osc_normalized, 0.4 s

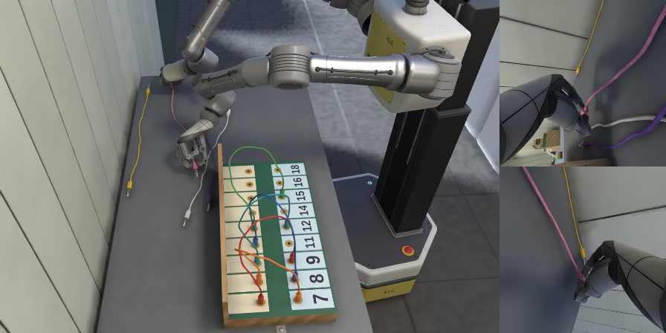R 763 -398 27, 8 -66 -75, 100 4 6, 1, tips 18 38 123, 19 63 124, 7 47 72, -11 44 64. L 738 81 34, 2 67 -74, -100 -4 -7, 1, tips 17 -37 122, 19 -62 124, 7 -47 72, -11 -44 64. Base. Camera 800 1114 1056, -16 -69 -71, -97 22 0

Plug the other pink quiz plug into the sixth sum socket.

[-0.027, 0.279, 0.161, 0.388, -0.091, -0.116, 1.00, -0.003, -0.006, 0.001, -0.001, 0.006, 0.003, 0.001, 0.007, -0.014, 0.000, 0.003, -0.006, -0.046, 0.042, 0.367, -0.379, -0.106, 0.098, 1.00, 0.000, 0.000, 0.000, 0.000, 0.000, -0.006, 0.000, -0.003, -0.018, 0.000, -0.003, -0.006, 0.000, 0.000, 0.000]
